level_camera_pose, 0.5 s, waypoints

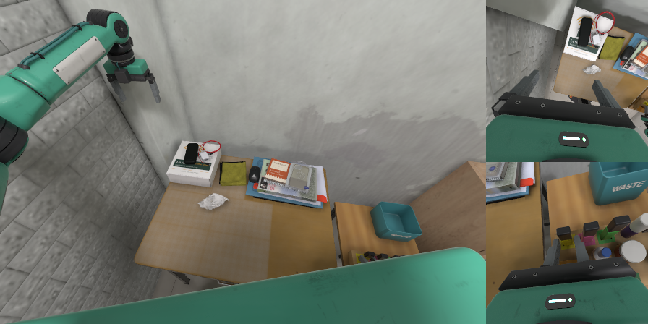R 450 778 181, 11 71 70, 99 0 -16, 29. L -349 385 597, -1 100 0, 100 1 -6, 110. Base. Head -8 50. Camera 858, 0 77 63, 100 0 0
R612695295511571570599500484029 L413596399499600500600501494110 B500500500 E500500

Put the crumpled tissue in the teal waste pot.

R600687290517577562596500473036 L413596399498600500600502494110
